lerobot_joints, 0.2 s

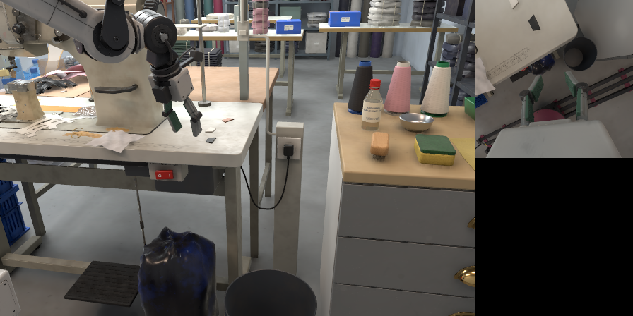R joints 43 17 123 9 72 155, 530 -416 855, 33 -10 -94, -33 -94 -1, 48. Torso joints 113. Base. Camera -325 -711 1173, 90 18 -41, 19 -98 -2
{"j1.pos": 43.1, "j2.pos": 16.6, "j3.pos": 123.4, "j4.pos": 9.1, "j5.pos": 71.9, "j6.pos": 154.9, "grip.pos": 38, "t1.pos": 112.5, "forward.pos": 0.0, "left.pos": 0.0, "turn_left.pos": 0.0}

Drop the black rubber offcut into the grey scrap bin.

{"j1.pos": 41.3, "j2.pos": 22.5, "j3.pos": 125.5, "j4.pos": 15.1, "j5.pos": 66.2, "j6.pos": 147.9, "grip.pos": 38, "t1.pos": 112.5, "forward.pos": 0.0, "left.pos": 0.0, "turn_left.pos": 0.0}
